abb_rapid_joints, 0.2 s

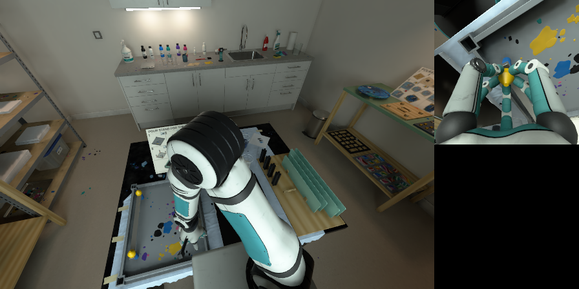R joints -44 29 141 -6 10 42, 290 216 79, 1 -1 -100, 99 14 1, 24, tips 0 -22 144, 19 -6 143, 12 15 143, -11 15 143, -19 -7 143. Torso joints 724. Base. Camera 21 170 914, 70 -16 -70, -23 -97 0
MoveAbsJ [-43.9,28.7,141.1,-6.1,10.0,41.7], vmax, fine, tool0;
g_MoveTo 23.6;
Set_thumb [0.0,-21.5,143.8];
Set_index [18.8,-6.4,143.1];
Set_middle [11.6,15.4,143.0];
Set_ring [-11.0,15.0,142.7];
Set_little [-18.7,-6.6,143.2];
Set_torso [724.4];
Set_base [0.0,0.0,0.0];

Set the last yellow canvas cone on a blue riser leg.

MoveAbsJ [-43.8,29.9,140.8,-6.6,9.1,42.1], vmax, fine, tool0;
g_MoveTo 8.6;
Set_thumb [0.0,-14.9,140.3];
Set_index [5.9,-1.4,136.1];
Set_middle [5.2,4.5,136.8];
Set_ring [-5.7,5.2,136.6];
Set_little [-6.8,-0.8,136.2];
